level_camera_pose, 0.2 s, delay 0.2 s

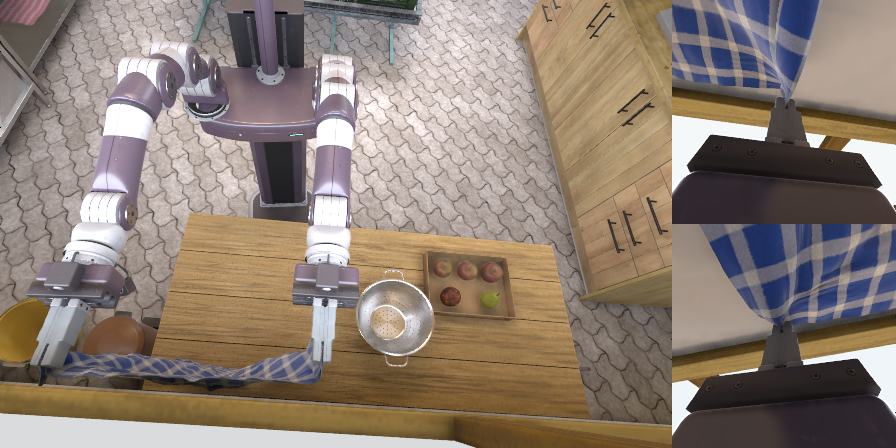R -321 508 39, -1 -12 -99, 100 0 -1, 2. L 25 508 46, -5 -10 -99, 100 0 -5, 2. Camera 1208, 8 90 43, 100 -9 0
R420627260499488401600500499002 L506627261495490401600500495002

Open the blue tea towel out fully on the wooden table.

R419636272499496400600500499001 L506636274495498400600500495000
